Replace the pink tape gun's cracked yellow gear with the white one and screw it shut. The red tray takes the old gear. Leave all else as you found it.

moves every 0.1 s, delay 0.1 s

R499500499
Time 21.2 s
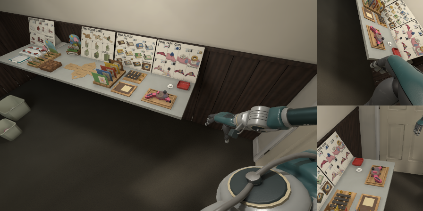C547 R563647343500600500446500584096t515488623i521606624m504606625r487607622l472604602e605536278 E467547

R499502499
R499508499e499508502
R499515498e499515502
R499521499e499521502
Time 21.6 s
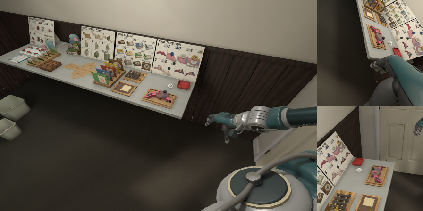C547 R563647343499600500446500584096t515488623i521606624m504606625r487607622l472604602e605535279 E467547

R498526498e500526502
R498527499e500528502
R499525498e500524502
R499521499e499521502
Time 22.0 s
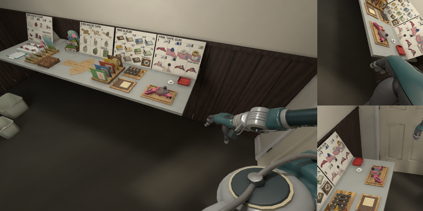C547 R563648343499600500446500584096t515488623i521606624m504606625r487607622l472604602e606536278 E467547

R499522498e499522503
R499521499e499521503
R499520499e499519503
R499519499e499518503
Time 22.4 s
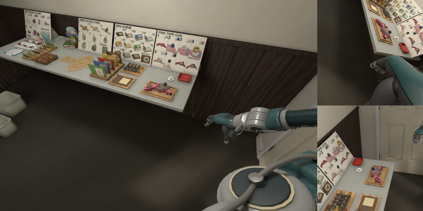C547 R563649343499600500446500584096t515488623i521606624m504606625r487607622l472604602e606537278 E467547

R498518498e499517502
R498515498e498514502
R499509498e497507502
R499502499
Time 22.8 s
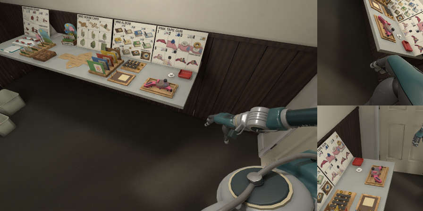C547 R563648343499600500446500584096t515488623i521606624m504606625r487607622l472604602e606536278 E467547

hold
hold
hold
hold
B501500499
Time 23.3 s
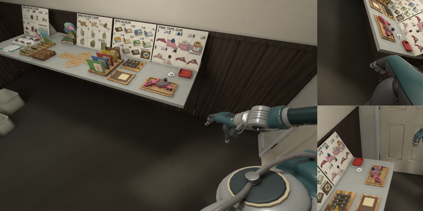C547 R563646343499600500446500584096t515488623i521606624m504606625r487607622l472604602e605535279 E467547

B505501496
B511503491
B517505486
B522507481
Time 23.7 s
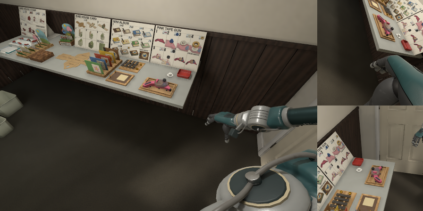C547 R563646343499600500446500584096t515488623i521606624m504606625r487607622l472604602e605535279 E467547

B527508476
B533509472
B538510468
B542511464
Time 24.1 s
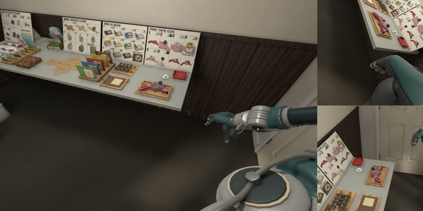C547 R563646343499600500446500584096t515488623i521606624m504606625r487607622l472604602e606535279 E467547

B546512460
B550513457
B553513454
B556514452
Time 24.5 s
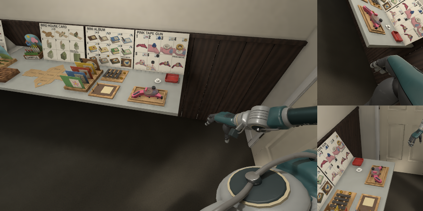C547 R563646343499600500446500584096t515488623i521606624m504606625r487607622l472604602e606535279 E467547

B559515450
B562515448
B563515446
B564516445
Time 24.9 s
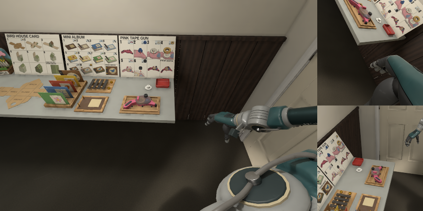C547 R563646343499600500446500584096t515488623i521606624m504606625r487607622l472604602e607535279 E467547

B565516444
B565516444
B565515444
B564515445
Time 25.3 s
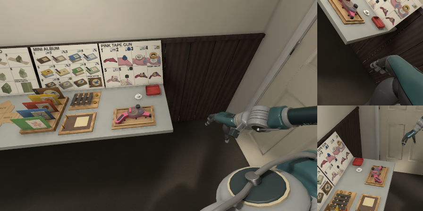C547 R563647343499600500446500584096t515488623i521606624m504606625r487607622l472604602e607535279 E467547

B563515447
B560516449
B558515450
B555514452
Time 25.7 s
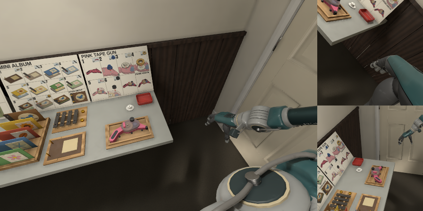C547 R563647343499600500446500584096t515488623i521606624m504606625r487607622l472604602e607535278 E467547

B552513455
B548512459
B545512462
B540511466
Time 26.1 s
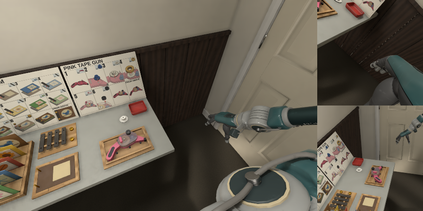C547 R563647343499600500446500584096t515488623i521606624m504606625r487607622l472604602e607535278 E467547

B535510469
B530508474
B525507478
B520505483
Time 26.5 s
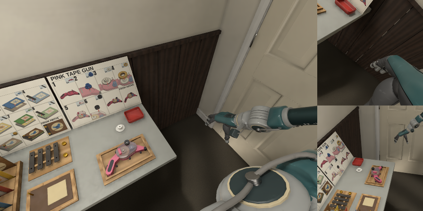C547 R563647343500600500446500584096t515488623i521606624m504606625r487607622l472604602e606535278 E467547

B514504488
B509502493
hold
hold
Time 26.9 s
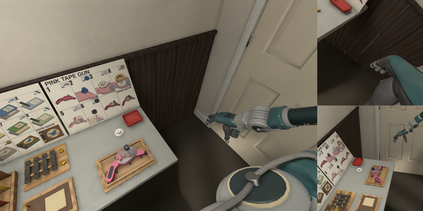C547 R563647343500600500446500584096t515488623i521606624m504606625r487607622l472604602e606535278 E467547

hold
hold
hold
E503501
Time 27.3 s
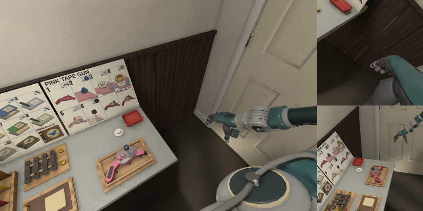C547 R563647343499600500446500584096t515488623i521606624m504606625r487607622l472604602e605535279 E467547

E522503
E552508
E584513
E604517
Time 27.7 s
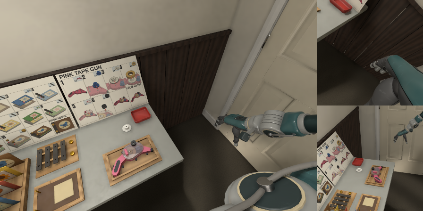C548 R576646334499600500456500590096t515488623i521606624m504606625r487607622l472604602e610535265 E474548

E603517
E582513
hold
hold
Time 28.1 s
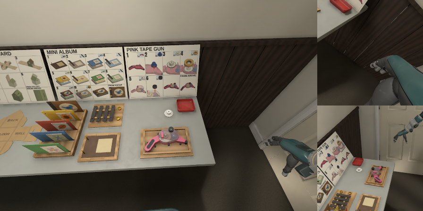C552 R611645294500600500495500600096t515488623i521606624m504606625r487607622l472604602e615534217 E497552

hold
hold
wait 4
Ri501500500r500495501
Rm501500500r500472499l501485506
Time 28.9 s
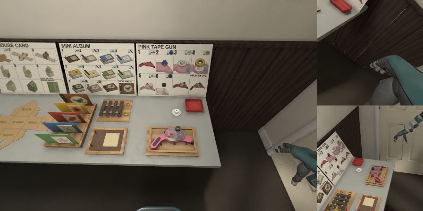C552 R614645289500600500500500600096t515488623i521606624m504606625r487607622l472604602e614534212 E500552

Ri502500500m502500500r501440477l505454502
Rr502441452l507437478
Rr505466447l506452454
Rr503492468l504481457
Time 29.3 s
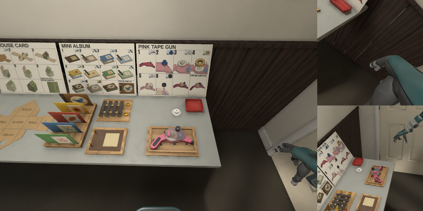C552 R614645289500600500500500600096t515488623i523605624m506606625r490542588l476546595e614534212 E500552

Rr500499492l500500479
Rr500500498l501500496
Rr499500497l501500497
R496500501500501501500
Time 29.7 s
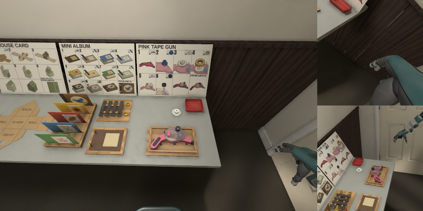C552 R614645289500600500500500600096t515488623i523606624m506606625r490540569l479538563e614534212 E500552

R491500505501502504500
R485500509502504508500
R479501513503506512500
R472500517504508516500
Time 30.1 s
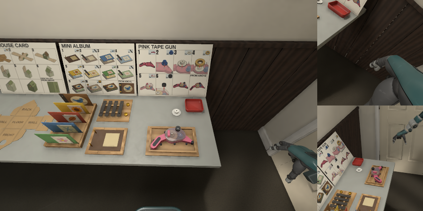C552 R610645292491600502504498600096t515488623i523606624m506606625r490540566l479539560e615534213 E500552

R466498521504509520500
R461496524504511523500
R456494527504513527500e505517514
R453490529504514531500e505520516
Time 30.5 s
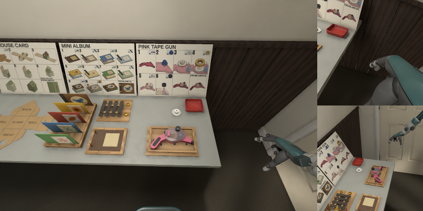C552 R594643302462592511520496598096t515488623i523606624m506606625r490540566l479539560e617538218 E500552

R450487529503515535500
R449482531501516539500
R449479532499516542500
R450476532498516545500
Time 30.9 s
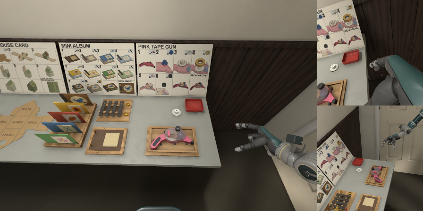C552 R572635316424559527541511591096t515488623i523606624m506606625r490540566l479539560e619547225 E500552

R453472531496517548500
R457470530494516552500
R462469529492516554500
R467471527490515556500
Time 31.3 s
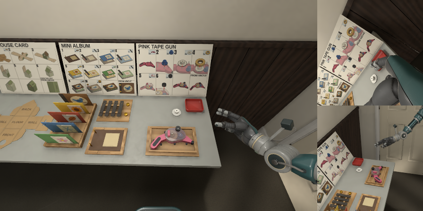C552 R553621330411497546539549578096t515488623i523606624m506606625r490540566l479539560e620558235 E500552

R472473526488514558500
R476477524487512560500
R481482522487511561500
R485487520486511562500
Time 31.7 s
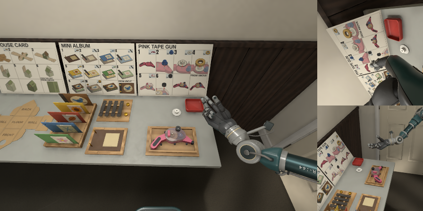C552 R544608342451443566494578562096t515488623i523606624m506606625r490540566l479539560e617571246 E500552

R488491518486512563500e485530523
R491496515486512564500e482530522
R494502512487514565500e481531519
R497509509488516565500e479533515
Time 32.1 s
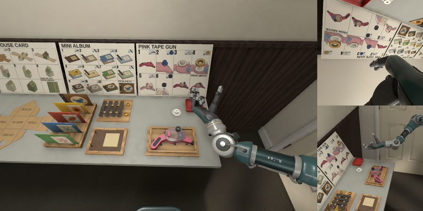C552 R543605351522445581436555554096t515488623i523606624m506606625r490540566l479539560e611585255 E500552

R497514504489517564500e477532512
R495519499489519562500e476531510
R491523493490520559500e475530508
R487525489490521556500e475529506
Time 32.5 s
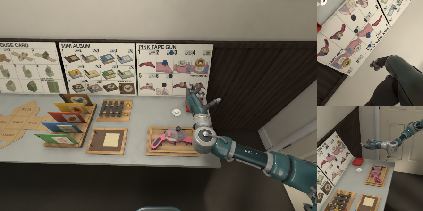C552 R543615352569506572428495569096t515488623i523606624m506606625r490540566l479539560e601599261 E500552

R484526485490522552500e475527504
R481524482490522548500e475525503
R479522480490522543500e476522501
R478520478490522538500e476520500
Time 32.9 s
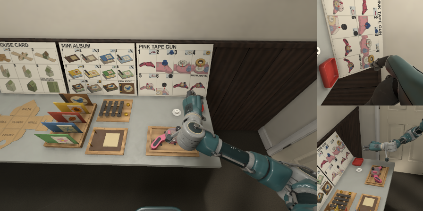C552 R536628345559567545471466589096t515488623i523606624m506606625r490540566l479539560e590611263 E500552

R477516478490521534500e477518499
R478513478490520530500e479516499
R480510479490518525500e481514499
R482509481491516521500e483512498
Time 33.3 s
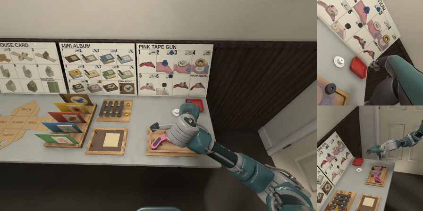C552 R526636335528594519515476596096t515488623i523606624m506606625r490540566l479539560e580619263 E500552

R484506483492514517500e485510498
R486504485493512514500e487508499
R489502487494510511500e490506499
R492501490495507508500e493504499
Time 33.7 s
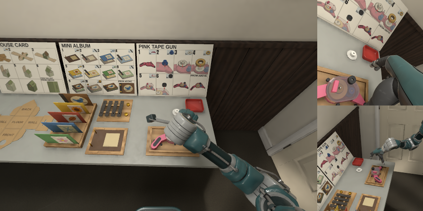C552 R519639327506600504537494593096t515488623i523606624m506606625r490540566l479539560e574624262 E500552

R494501494497504505500e495502499
R496501497
hold
R499499499500500500500
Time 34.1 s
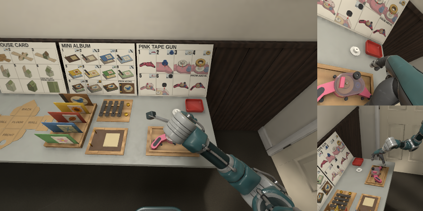C552 R517640325500600500543500590096t515488623i523606624m506606625r490540566l479539560e571625262 E500552

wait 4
R498499498
hold
hold
hold
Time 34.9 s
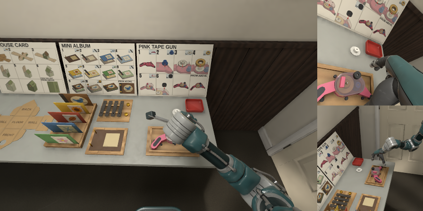C552 R517639325500600500543500590096t515488623i523606624m506606625r490540566l479539560e571625262 E500552

R502509509500508500500t500505501i500492501m500495500
R505518520500515500500t500510501i500486501m500489500
R506522524500518500500t500511501i501486501m500488500
R505522523500518499500t500513500i501489500m500488500
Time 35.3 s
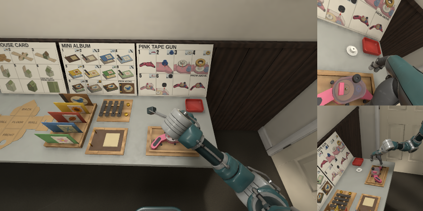C552 R518644330500600500555500584087t515495624i523594626m506599625r490540566l479539560e568627263 E500552

R504523518500516499500t500512500i500489500m500488500
R503522513501513500500t500513500i500489500m500488500
R502515506501508500500t500513500i500489500m500488500
Rt500512500i500495500m500488500
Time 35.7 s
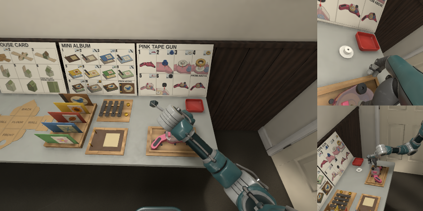C552 R521654338500600500572500570057t515510624i524581626m506584625r490540566l479539560e561629264 E500552

Rt500504500i500495500m501495500
Rt500502500i500496500m501495500
Rt500498500i500499500m500499500
Rt500507499i500496499m500495499r500501499l500500499
Rt500501500i500499500m500499500r500501500l500501500
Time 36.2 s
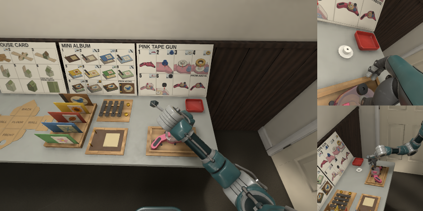C552 R521655338500600500573500569042t515517624i524574626m507574625r490540566l479539560e560629264 E500552

R499500498t500503500i500497500m500498500
R499501498t500499500i500501500m500501500r500500501l500500501
R499502498i500501500m500501500
R499503498
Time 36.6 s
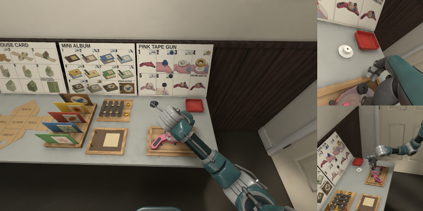C552 R521655338500600500572500569037t515520624i524572625m506572625r490541566l478540560e560629264 E500552

R499503499
R499504499
R499504499
R499504499e503499501
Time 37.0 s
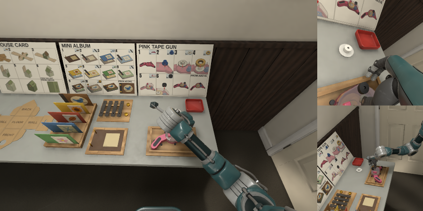C552 R521656337500600500572500569039t515520624i524573625m506573625r490540566l478539560e560629263 E500552

R499504499
R500504499
R499504499
R499504499
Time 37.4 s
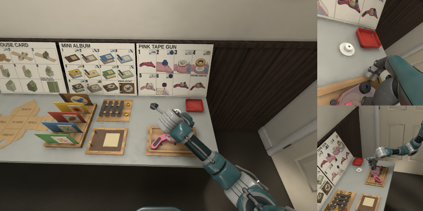C552 R521658337500600500573500569039t515520624i524573625m506573625r490540566l478539560e561629263 E500552

R499499499
hold
Rt500500501
R499500499
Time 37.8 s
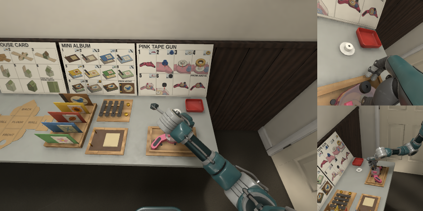C552 R521658337500600500573500569039t515520624i524573625m506573625r490540566l478539560e561629263 E500552

hold
hold
R498500498t500502500i500498500m500499500
R497500498t500506500i500495500m500495500
R496499498
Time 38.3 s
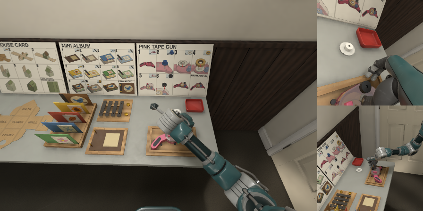C552 R520658337500600500573500569036t515521625i524572625m506573625r490540566l478539560e561629263 E500552

R496499498500499500500t500506500i500495500m500495500
Rt500505500i500495500m500495500
Rt500505500i500495500m500495500
R499500499500499500500t500505500i500495500m500495500
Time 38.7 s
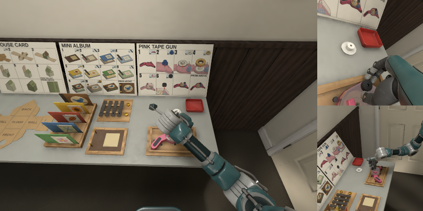C552 R519658337500600500572500570023t515528625i524566626m506566625r490540566l478539560e560630263 E500552

Rt500505500i499500500m500495500
Rt500505498i499496499m500498499
R499500499500498500500t501516495i499491497m499494497r500500498l501500498
R499500499500491500500t502525491i498486496m499489495r500500497
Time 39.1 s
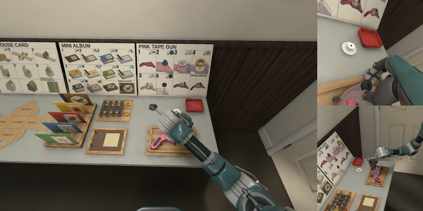C552 R519658337500600500571500570020t515530625i524566626m506564625r490540566l478539560e560629263 E500552

R500499499500484500500t502520493i499489496m500491496l501500497
R500499499501476500500t502520493i498488497r500500497l501500497
R500499499501469500500t501521492i498487496m500491496r500500497
R500499499500458500500t501523491m499490496l501500498e547477495
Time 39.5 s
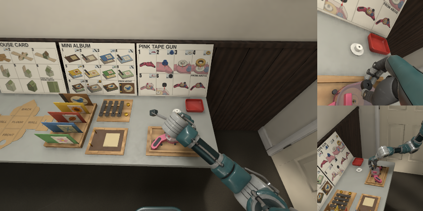C552 R520658337500600500549500587017t516532624i524565626m506563625r490540562l479539556e567628261 E500552

R500499499500449500500t501525490i497485495m499489495r500500497l500500498
R500499499500445501500t501526490i497484495m500488495l500500498
R499498499500448501500r500501497l500500498
R499498500501468501500l500501498
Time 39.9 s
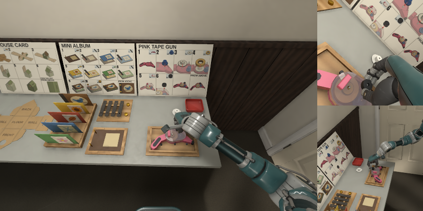C552 R519659337501600499477501597017t516532624i523565626m506563625r490540559l479539554e587616260 E500552

R499498500501488501500r500501498
hold
Rt500526489r500501499l500501499
R499499499500497501500
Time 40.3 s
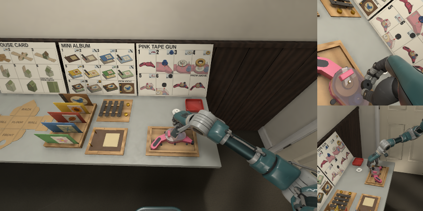C552 R519658337500600500459500591017t516532624i523565626m506563625r490541557l479540552e593610260 E500552

R499499499500481500500
R499499499500464500500t500524490i498485495r499501499l500501499e517469518
R499499500500456500500e516462526
R499499499500456500500e510461531
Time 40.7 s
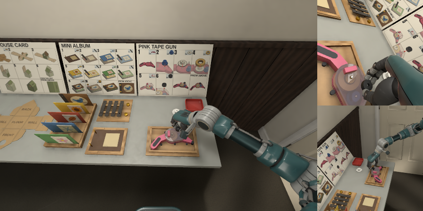C552 R519658337500600500429500571017t514532624i524564626m506563625r490542556l478542551e596604264 E500552

R500499499500456500500e501468532
R500498500499456501500
R500498500499456501500t503524491m499489495r500501500
R498499499500453501500
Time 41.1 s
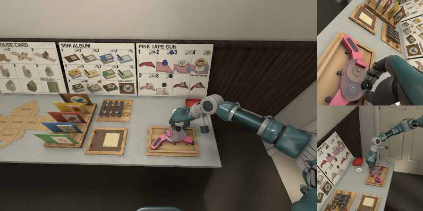C552 R520658337500600500401500513017t514532624i524564626m506563625r490542556l478542551e597591276 E500552

R498499500501449500500
R498499500500447500500e464498536
R498499499500446500500
R498499499500446499500
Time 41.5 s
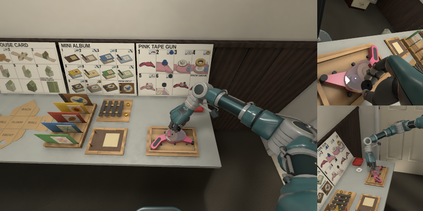C552 R519658337499600500418500443016t514532624i524564626m505562625r490543556l478542551e585592288 E500552

R498499498500449499500
R499499498500466499500
hold
hold
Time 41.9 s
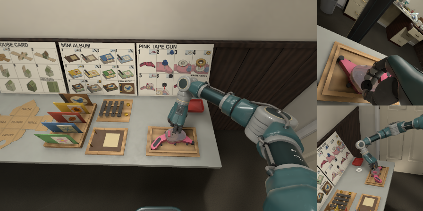C552 R520658337499600500464500407016t515532624i524564626m505562625r490543556l478542551e572591298 E500552

hold
hold
Rt501517495i499490497m501493497
R499499499t500505499i500497499m500498499
Rt500499500i500501500m500501500
